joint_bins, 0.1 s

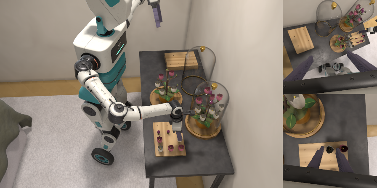R joints 79 34 -93 74 -103 69 -149, 601 -215 88, 20 4 -98, 20 -98 0, 45. L joints 116 92 -59 127 126 -108 63, 281 325 445, 33 -27 -90, 18 -92 34, 128. Torso joints 389. Base. Camera 677 -1008 1336, -24 61 -75, 93 36 -1

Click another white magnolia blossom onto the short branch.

127 128 128 127 128 127 128 89 128 128 128 128 128 128 128 255 128 128 128 128
